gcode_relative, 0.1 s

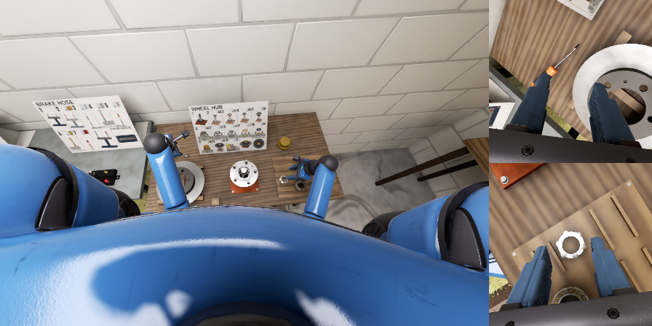R 400 -215 112, 11 43 -89, 98 -20 3, 44. L 426 348 247, 39 16 -91, -77 -48 -41, 44. Base. Camera 90 1 917, 40 3 -92, 8 -100 0

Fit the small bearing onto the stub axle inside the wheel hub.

G4 P0
